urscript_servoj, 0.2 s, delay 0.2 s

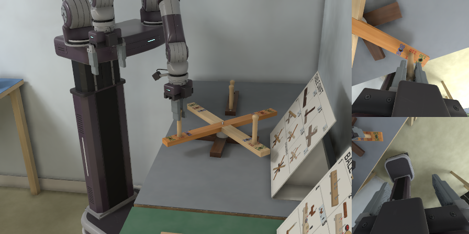R joints 15 0 16 135 0 28 -10, 291 -253 336, 0 0 -100, -10 -99 0, 94. L joints -36 48 38 54 0 39 36, 449 -92 150, 0 0 -100, 0 -100 0, 20. Torso joints 859. Base. Camera 1361 -1038 739, -64 65 -41, 72 69 -4
servoj([0.2693, 0.0042, 0.2859, 2.3625, 0.0021, 0.4843, -0.1670]) # right
rq_move(0) # right
servoj([-0.6262, 0.8454, 0.6711, 0.9372, -0.0017, 0.6844, 0.6253]) # left
rq_move(200) # left
set_torso([0.859])
set_base([0.000, 0.000, 0.0000])

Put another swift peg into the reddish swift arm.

servoj([-0.6253, 0.8476, 0.6698, 0.9354, -0.0025, 0.6862, 0.6250]) # left
rq_move(135) # left
